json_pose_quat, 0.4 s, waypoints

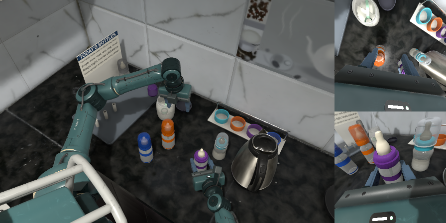R 501 217 69, 25 93 -26, 97 -26 0, 53. L 499 394 210, 15 3 -99, 68 -73 8, 66. Base. Camera 167 -205 998, 27 58 -77, 89 -45 -2
{"right": {"position": [0.501, 0.217, 0.069], "rotation": [0.370, -0.630, -0.485, -0.481], "gripper": 0.053}, "left": {"position": [0.499, 0.394, 0.210], "rotation": [0.015, 0.927, 0.367, 0.077], "gripper": 0.066}, "base": [0.000, 0.000, 0.000]}

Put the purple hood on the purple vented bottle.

{"right": {"gripper": 0.046}, "left": {"position": [0.498, 0.467, 0.216], "rotation": [0.056, 0.779, 0.615, 0.107]}}
